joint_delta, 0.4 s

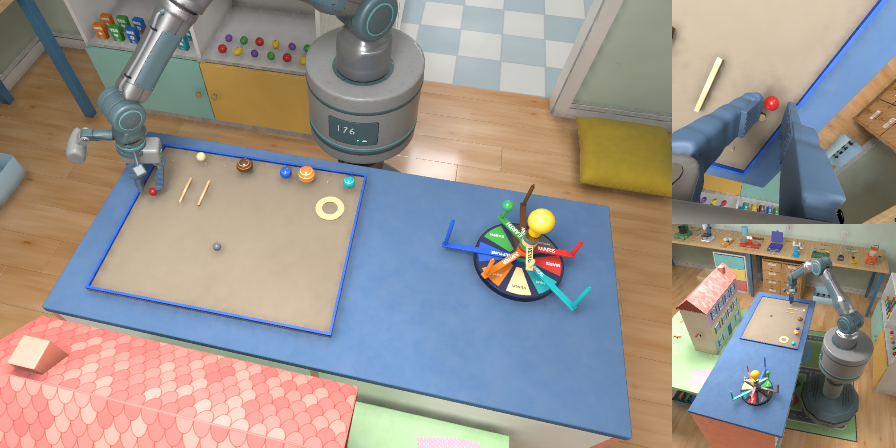R joints 42 50 83 -7 40 123, 515 -465 50, 5 -15 -99, 34 -93 15, 28. Torso joints 120. Base. Camera 1154 190 1009, -54 -14 -83, -22 97 -1

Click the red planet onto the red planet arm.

R500518504497478504500 B500500500
